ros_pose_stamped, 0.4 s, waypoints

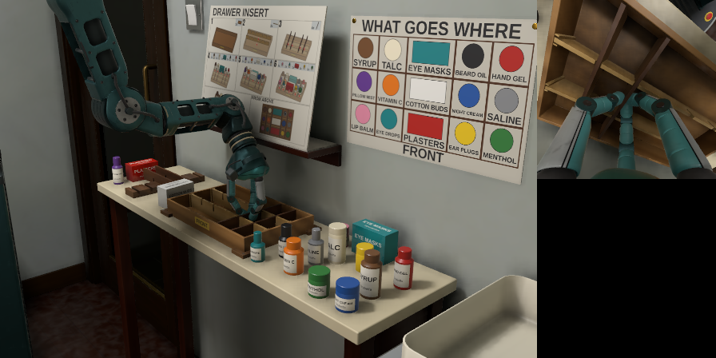R 438 -5 857, 0 -2 -100, -24 97 -2, 0, tips 0 -12 153, 6 3 151, -6 3 151. Base. Camera -54 -1131 1335, 41 86 -31, 90 -44 -1
pose: {position: {x: 0.4378, y: -0.0045, z: 0.8570}, orientation: {x: -0.122, y: 0.992, z: -0.012, w: 0.000}}
gripper: {position: 0.0004}
thumb: {thumb_x: 0.0000, thumb_y: -0.0122, thumb_z: 0.1526}
index: {index_x: 0.0058, index_y: 0.0034, index_z: 0.1513}
middle: {middle_x: -0.0057, middle_y: 0.0033, middle_z: 0.1512}
base: {forward: 0.0000, left: 0.0000, turn_left: 0.000}

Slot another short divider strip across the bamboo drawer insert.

pose: {position: {x: 0.4376, y: -0.0046, z: 0.8570}, orientation: {x: -0.122, y: 0.992, z: -0.010, w: 0.002}}
gripper: {position: 0.0000}
thumb: {thumb_x: 0.0000, thumb_y: -0.0133, thumb_z: 0.1527}
index: {index_x: 0.0069, index_y: 0.0034, index_z: 0.1514}
middle: {middle_x: -0.0067, middle_y: 0.0033, middle_z: 0.1513}
base: {forward: -0.0001, left: 0.0000, turn_left: 0.000}
